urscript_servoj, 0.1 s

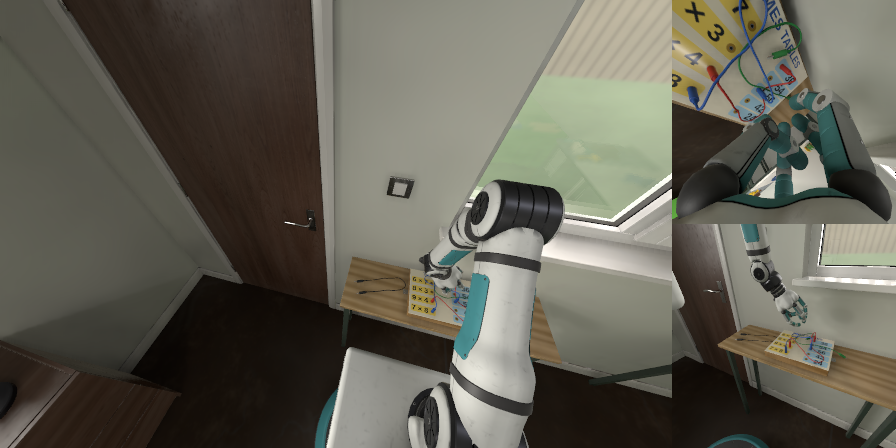R joints 2 46 118 78 -31 4, 570 -139 176, 32 -51 -80, -6 -85 52, 27, tips 0 28 100, 23 -7 147, 11 15 146, -11 15 147, -23 -8 147. Torso joints 871. Base. Camera 19 207 1016, 65 17 -74, 25 -97 0
servoj([0.0273, 0.8019, 2.0641, 1.3656, -0.5391, 0.0719])
rq_move(212)
set_thumb([0.000, 0.028, 0.100])
set_index([0.023, -0.007, 0.147])
set_middle([0.011, 0.015, 0.146])
set_ring([-0.011, 0.015, 0.147])
set_little([-0.023, -0.008, 0.147])
set_torso([0.871])
set_base([0.000, 0.000, 0.0000])

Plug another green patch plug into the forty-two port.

servoj([0.0687, 0.7768, 2.0712, 1.4351, -0.5272, 0.3002])
rq_move(211)
set_thumb([0.000, 0.027, 0.099])
set_middle([0.011, 0.015, 0.147])
set_little([-0.023, -0.007, 0.147])
